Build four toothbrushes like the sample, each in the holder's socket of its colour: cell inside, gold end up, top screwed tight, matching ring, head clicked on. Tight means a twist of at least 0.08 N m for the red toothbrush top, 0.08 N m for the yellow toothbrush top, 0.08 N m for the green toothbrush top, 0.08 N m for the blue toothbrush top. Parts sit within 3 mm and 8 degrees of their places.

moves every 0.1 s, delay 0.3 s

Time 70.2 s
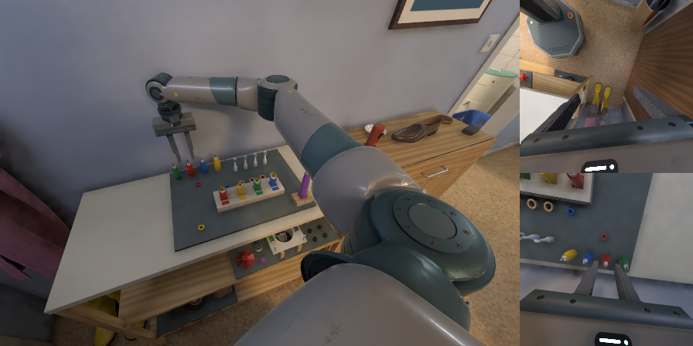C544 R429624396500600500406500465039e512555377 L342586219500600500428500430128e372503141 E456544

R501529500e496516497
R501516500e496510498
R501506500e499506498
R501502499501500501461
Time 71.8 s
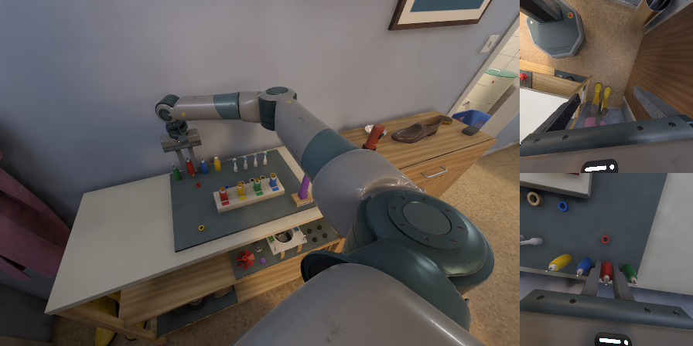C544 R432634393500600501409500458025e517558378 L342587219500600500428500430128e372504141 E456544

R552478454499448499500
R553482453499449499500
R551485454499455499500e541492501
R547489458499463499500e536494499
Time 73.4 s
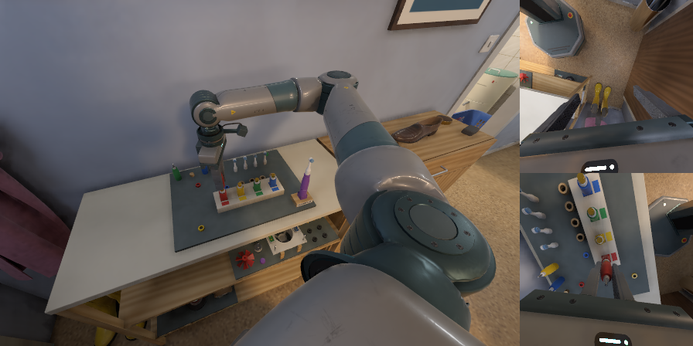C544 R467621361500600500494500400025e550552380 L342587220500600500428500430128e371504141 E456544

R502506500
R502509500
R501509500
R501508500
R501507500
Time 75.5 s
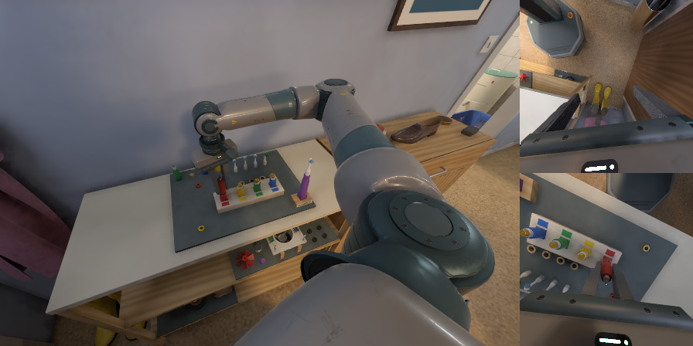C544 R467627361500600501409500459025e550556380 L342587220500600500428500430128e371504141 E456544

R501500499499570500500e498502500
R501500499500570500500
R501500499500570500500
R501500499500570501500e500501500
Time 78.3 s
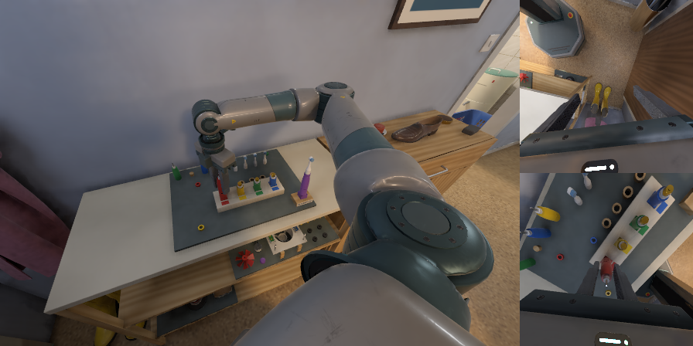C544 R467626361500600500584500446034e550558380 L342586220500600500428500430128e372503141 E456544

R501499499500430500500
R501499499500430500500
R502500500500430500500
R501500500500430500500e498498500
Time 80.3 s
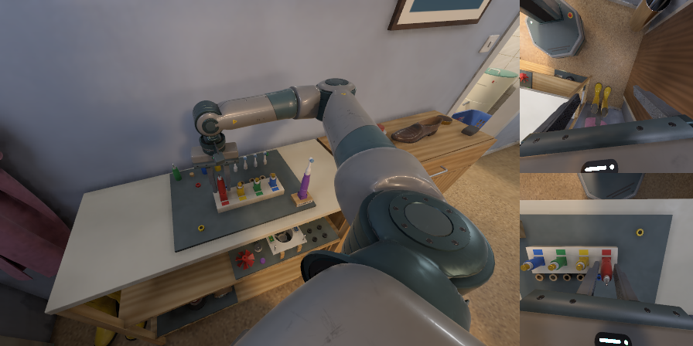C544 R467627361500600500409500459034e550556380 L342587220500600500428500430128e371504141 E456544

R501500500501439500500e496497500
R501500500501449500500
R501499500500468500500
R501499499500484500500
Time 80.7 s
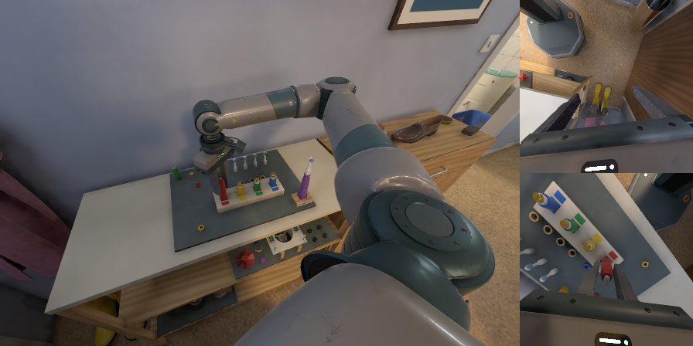C544 R467627361500600500467500406034e550555380 L342586220500600500428500430128e371504141 E456544

hold
R501499500500499500466
hold
hold
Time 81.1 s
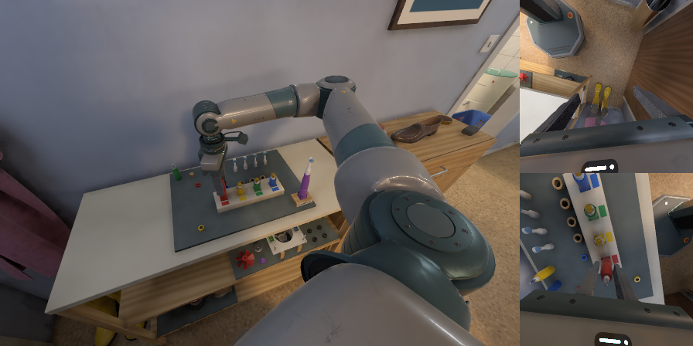C544 R467627361500600500495500400034e550554380 L342586220500600500428500430128e371504141 E456544

hold
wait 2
R501499499500515500500
R501499499500530500500
R501499499500549500500
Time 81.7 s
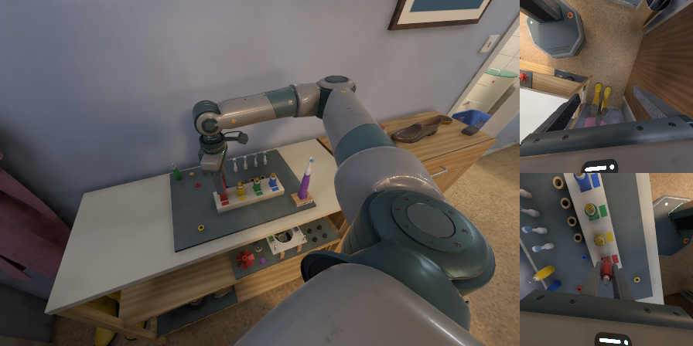C544 R467627361500600500495500400025e550554380 L342586220500600500428500430128e371504141 E456544

R501499500500560500500
R501499500500567500500e498502500
R501499500500569500500
R501499499500570500500
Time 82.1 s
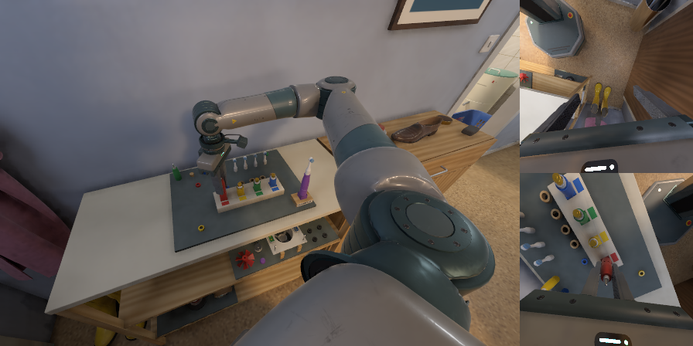C544 R467627361500600500458500409025e550555380 L342586220500600500428500430128e371504141 E456544

R501499500500570500500e498501500
R501499500500570500500
R501499500500570501500
R501499500501570501500e500502500
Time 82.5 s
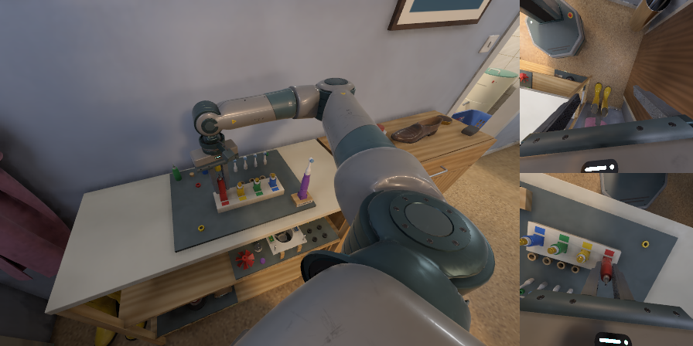C544 R467627361500600500405500469025e550556380 L342587220500600500428500430128e371504141 E456544

R501499500501570500500
R501499500500570500500
R501499500500570500500e498502500
R501500500500570501500
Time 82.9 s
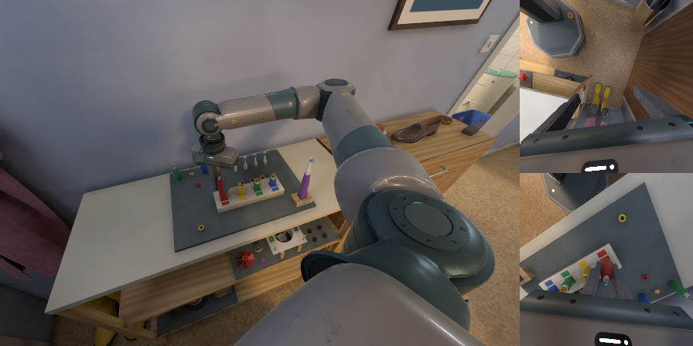C544 R467627361500600500413500549025e550557380 L342586220500600500428500430128e371504141 E456544

R501500500501570500500
R501500500501570500500e498502500
R501499499500570500500
R501499500500570500500
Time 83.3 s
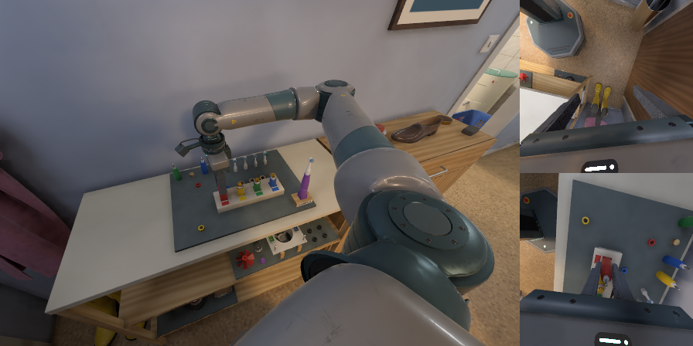C544 R467627361500600500478500597025e550558380 L342587220500600500428500430128e371504141 E456544

R502499500500570500500e499501500
R501499500500570500500
R501499500501570500500
R501499500501570500500
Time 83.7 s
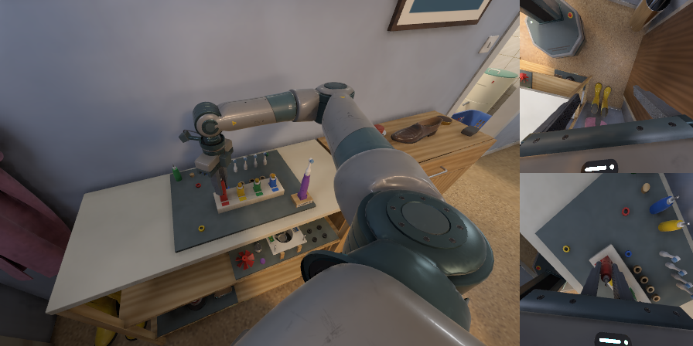C544 R467628361500600500557500582025e550559380 L342587220500600500428500430128e371504141 E456544

R501499500500570500500e498501500
R501499500500570500500
R501499500500569500500
R501499500500562500500
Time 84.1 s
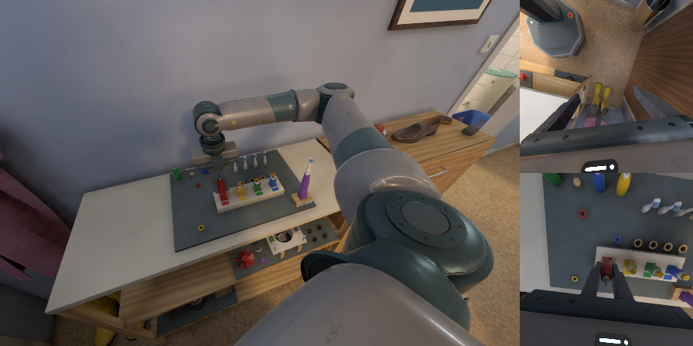C544 R467627361500600500599500513025e550559380 L342587220500600500428500430128e371504141 E456544

R501499499500551500510
R501499499500532500509
hold
hold
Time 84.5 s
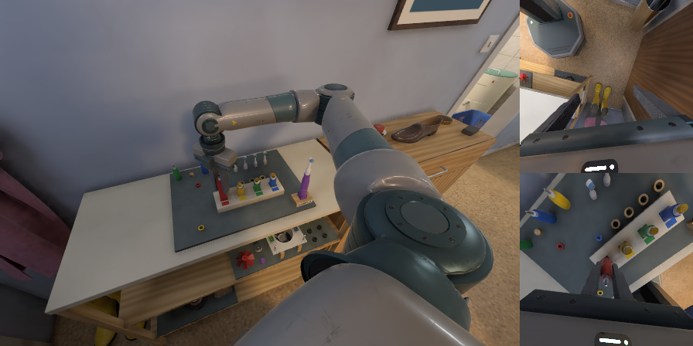C544 R467627361500600500579500439025e550560380 L342587220500600500428500430128e371504141 E456544

hold
hold
R501500500500498500500e498498500
R502500500500487500500e498497500
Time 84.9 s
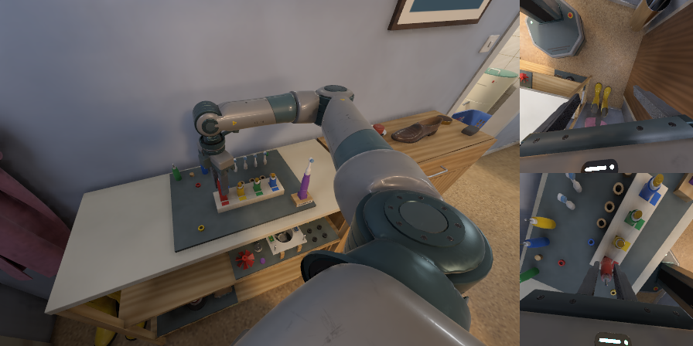C544 R467627361500600500566500424034e550560380 L342587220500600500428500430128e371504141 E456544

R501499500500474500500
R501499500500458500500
R501499500500447500500
R501499500500440500500e500497501
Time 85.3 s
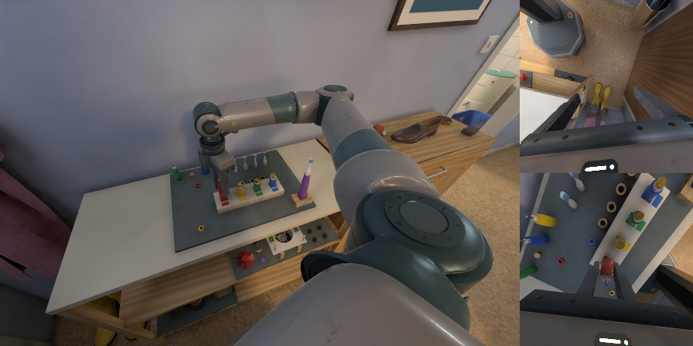C544 R467628361500600500575500433034e550560380 L342587220500600500428500430128e371504141 E456544

R501500499500438500500
R501499499500437501500
R501499499500437500500
R501499500500437500500e499498500
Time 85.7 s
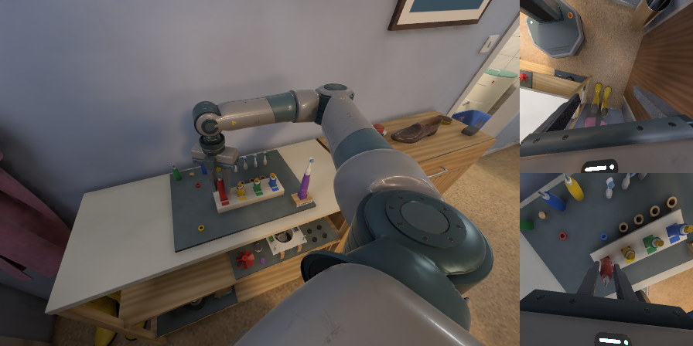C544 R467627361500600500600500493034e550558380 L342586220500600500428500430128e372504141 E456544

R501499500500437500500
R501499500500437501500
R501500500500438501500
R501500500500445500500e500497501
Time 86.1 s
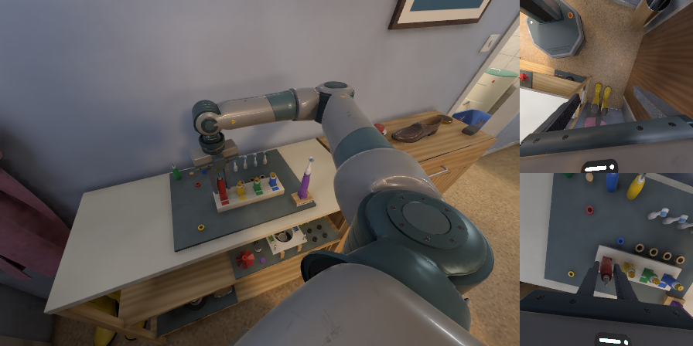C544 R467627361500600500577500563034e550559380 L341587220500600500428500430128e371504141 E456544

R501499499500455500500
R501499499500471500500
hold
hold
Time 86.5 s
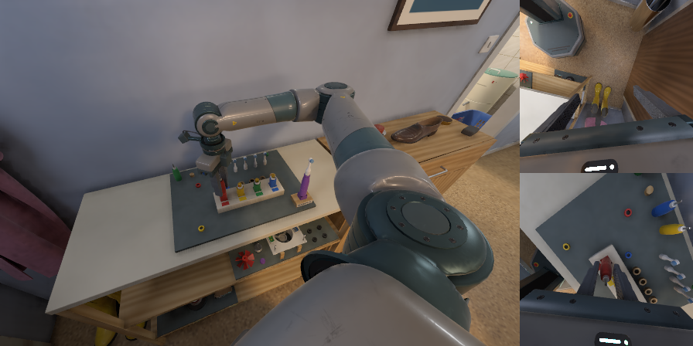C544 R467627361500600500521500598034e550557380 L342586220500600500428500430128e371504141 E456544

R501499500500500500466
hold
hold
hold
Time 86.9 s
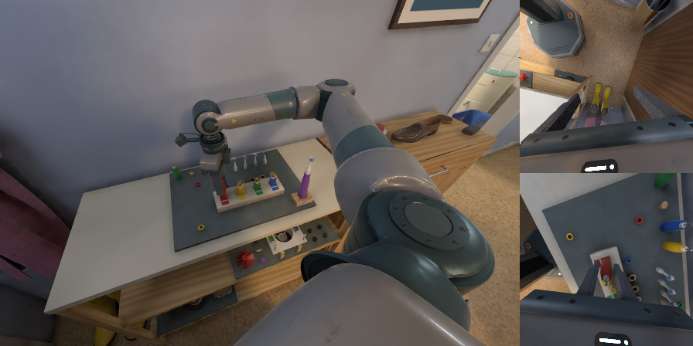C544 R467626361500600500509500600025e550557380 L342586220500600500428500430128e372503141 E456544

R501499500500502500500
R501499500500514500500
R501499500501529500500
R501499499501547500500
R501499499501559501500
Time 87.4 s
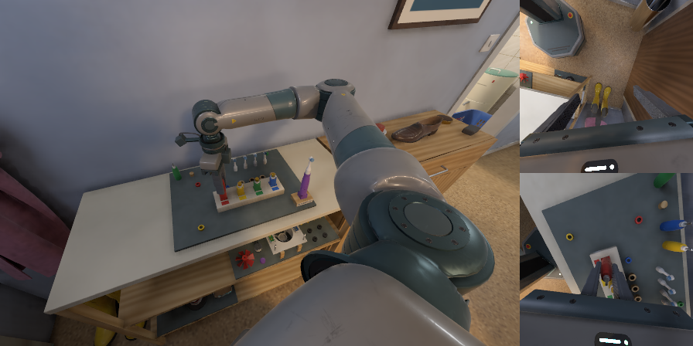C544 R467626361500600500513500599025e550557380 L342586220500600500428500430128e372503141 E456544

R501500500500566501500e501500500
R501500500500569501500
R501499500500569500500
R501499500500569500500
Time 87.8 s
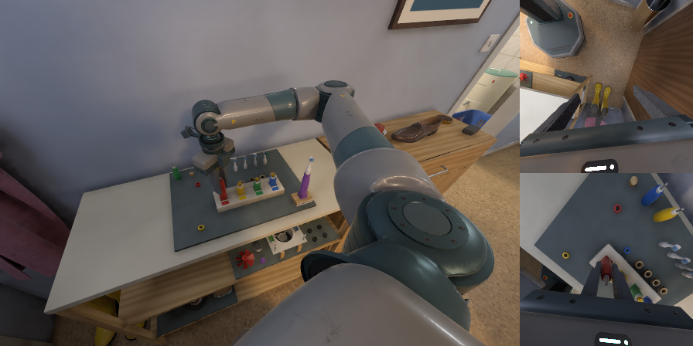C544 R467626361500600500569500572025e550558380 L342586220500600500428500430128e372503141 E456544

R501499500500569500500
R501499500500568500500e499501500
R501499500500561500500
R501499500501551500500
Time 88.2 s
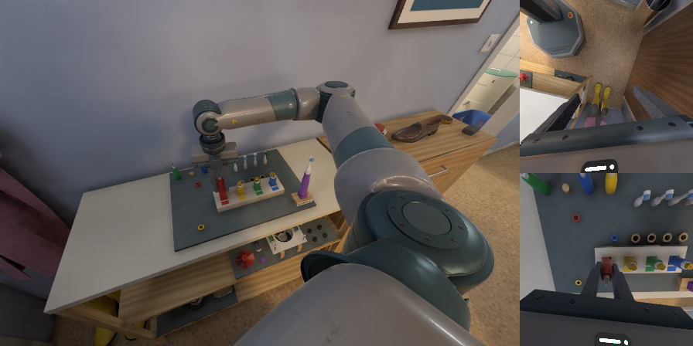C544 R467626361500600500600500499025e550558380 L342586220500600500428500430128e372503141 E456544

R501500500500533500500
R501500499500517500500
hold
hold
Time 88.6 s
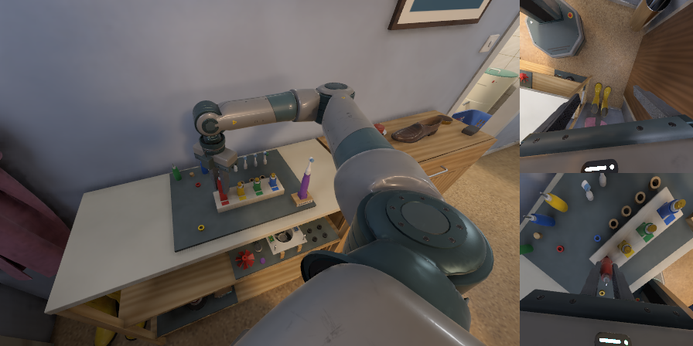C544 R467627361500600500581500441026e550559380 L342586220500600500428500430128e372504141 E456544

hold
R501500500500500500514
hold
hold
hold
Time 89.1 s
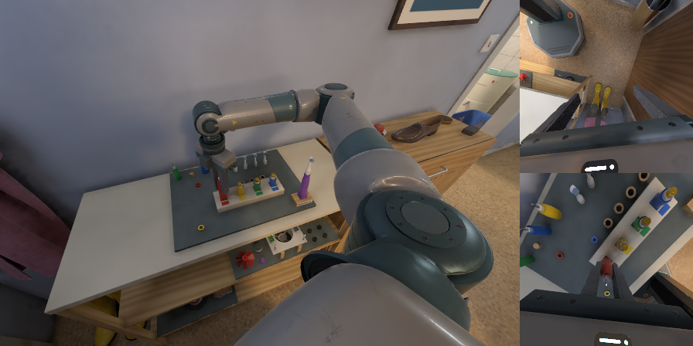C544 R467627361500600500578500437025e550559380 L342586220500600500428500430128e371504141 E456544

R501497499500499500500
R501491499500493500500
R501483499500483500500
R501472500500467500500
R501462500500452500500
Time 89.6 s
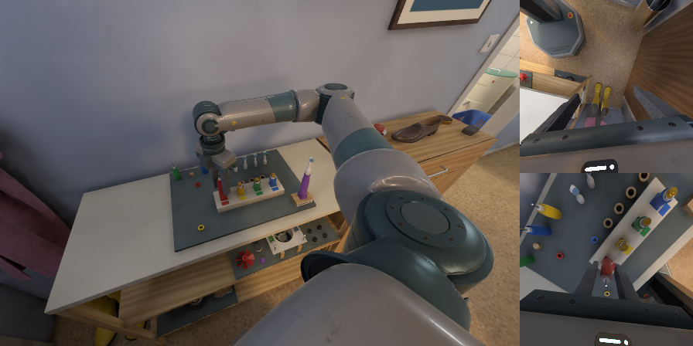C544 R467627361500600500578500438039e550559380 L342586220500600500428500430128e372504141 E456544

R501457500500440500500e497479501
R500457500500434500500e496479501
R493466504500433500500e490483501 Le499497503
R486476509500433500500
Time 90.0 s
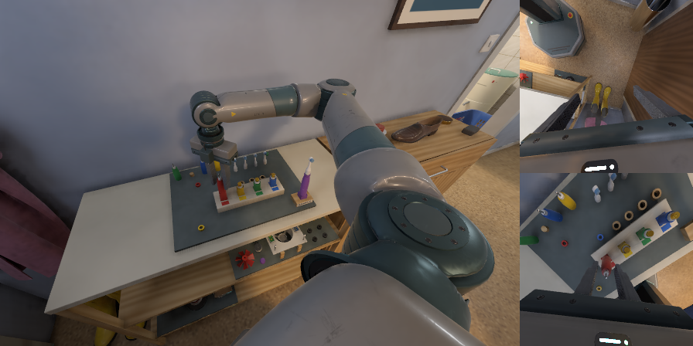C544 R467617361500600500597500474039e550554380 L342586220500600500428500430128e371503141 E456544

R476488514500434500500
R471496517500435500500
R467503519500436500500
R467506520501437500500
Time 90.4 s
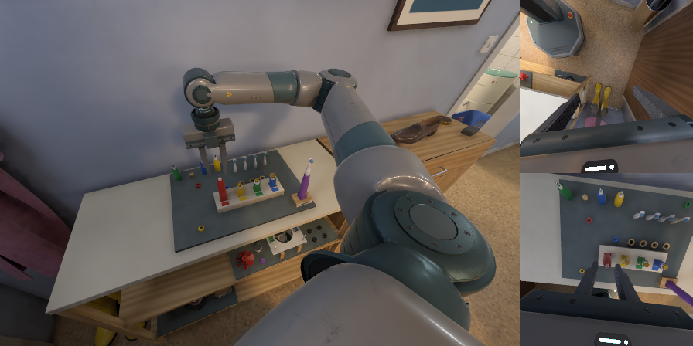C544 R464607363500600500586500551039e545550381 L342587220500600500428500430128e371503141 E456544

R467507520501437501500e468503499
R467507520501437501500e469502499
R467508520500437501500e468501498
R467509520501437501500
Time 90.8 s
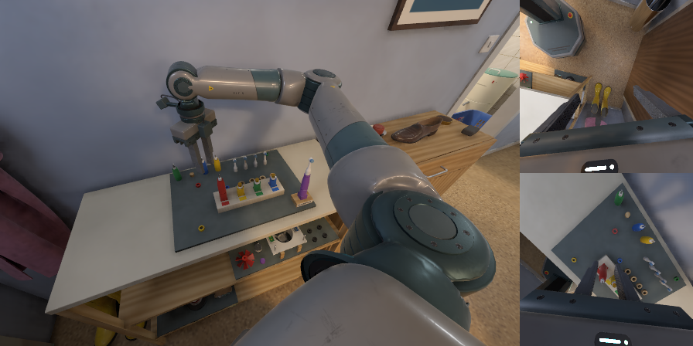C544 R453608369501600500528500596039e535551381 L342587220500600500428500430128e372503141 E456544

R467509520501437501500
R468509519501437501500
R469510519501438500500
R469510519501439500500
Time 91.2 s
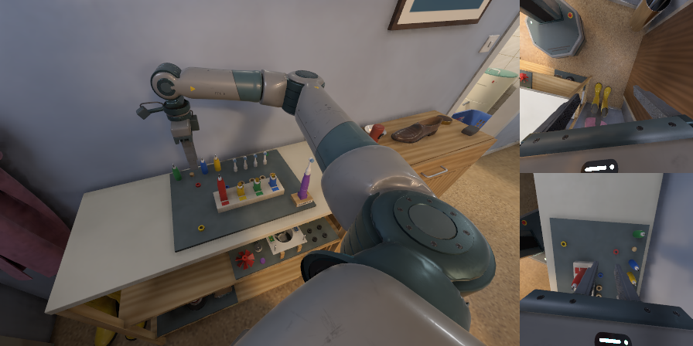C544 R441610376500600499455501589039e524552380 L342586219500600500428500430128e372503141 E456544

R469511519501439501500
R468511519500441501500
R468512520500444501500
R470513518501455500500
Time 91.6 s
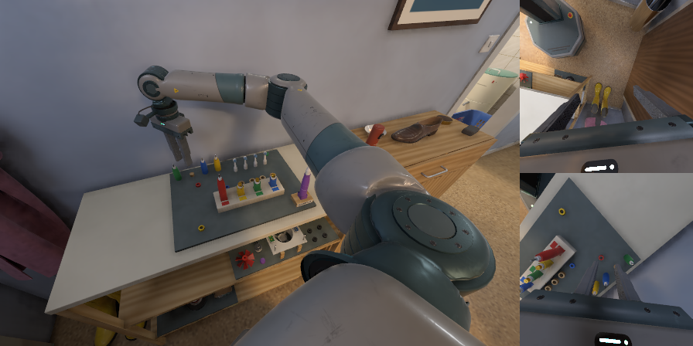C544 R430614383501600500407501536039e513553377 L342586219500600500428500430128e372503141 E456544

R476513514501469501500
R485510509501483501500
R494507505
R499504502
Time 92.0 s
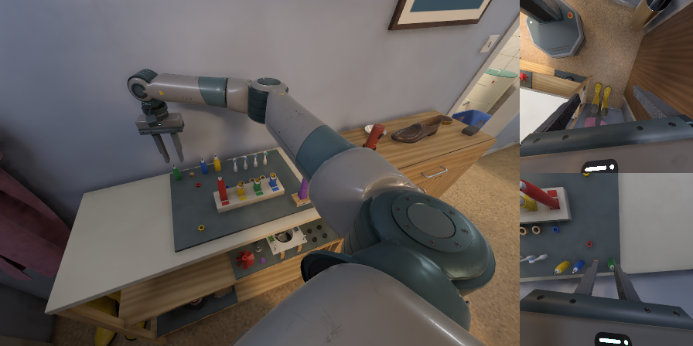C544 R419619389501600499403500475039e501555373 L342586219500600500428500430128e372503141 E456544

R501502501501500500500
hold
hold
hold
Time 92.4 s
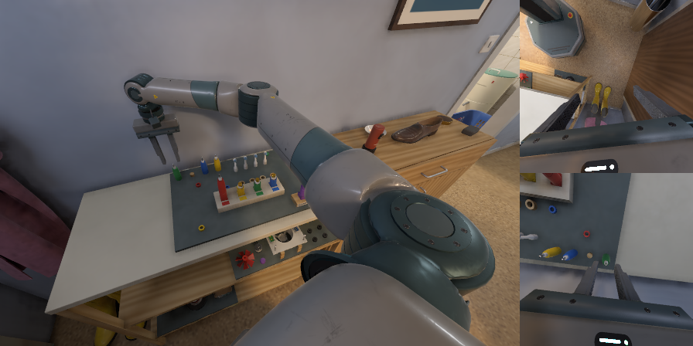C544 R416621391500600500406500465039e499556372 L342586219500600500428500430128e372503141 E456544

hold
R503506499
R503516499
R503533499
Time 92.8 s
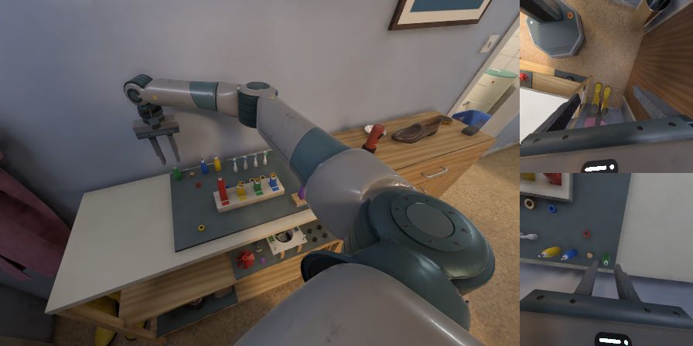C544 R416621391500600500406500465039e499556372 L342587219500600500428500430128e372503141 E456544

R502544500
R501547500
R501542500
R502529500
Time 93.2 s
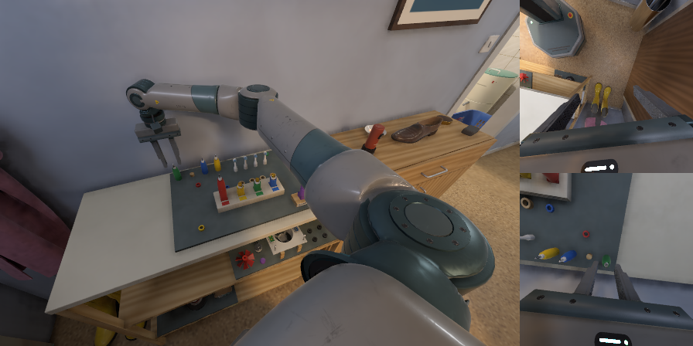C544 R416628391500600500406500465039e499560372 L342586219500600500428500430128e372503141 E456544

R502517500
hold
R501502499500500501461
hold
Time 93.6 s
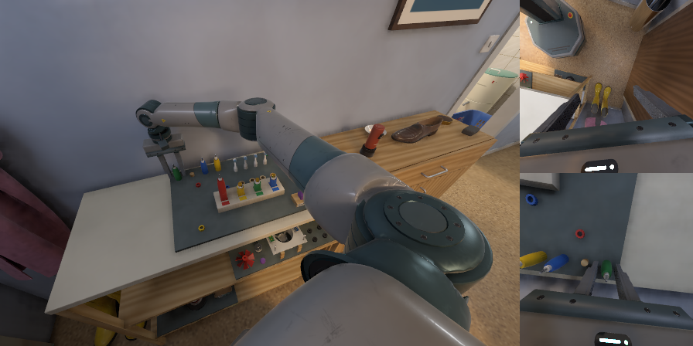C544 R416642391500600500406500465039e499567371 L342586219500600500428500430128e372503141 E456544

hold
hold
R501498500
R501493500
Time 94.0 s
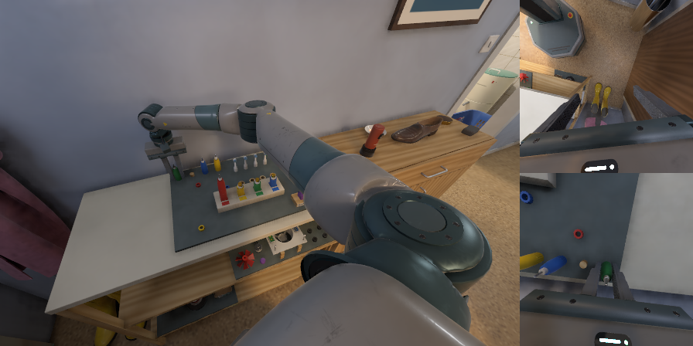C544 R416643391500600500406500465025e499567371 L342586219500600500428500430128e372503141 E456544

R503486499
R511480498500498500500
R522478495500496500500
R538479492500493500500
R551479488499489500500
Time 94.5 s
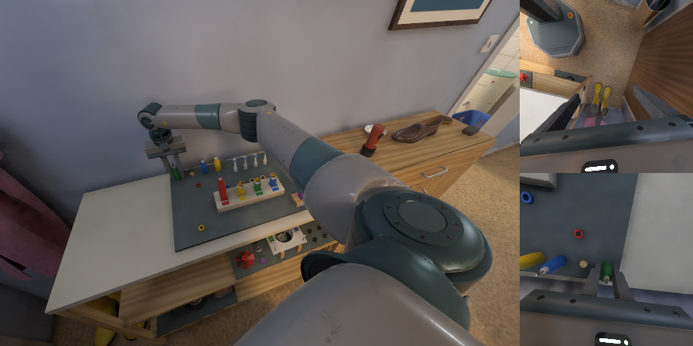C544 R416641391500600500406500465025e500565372 L342587219500600500428500430128e372503141 E456544

R560481486499484499500
R564481485499480499500
R565482484499476499500
R566483484499474499500
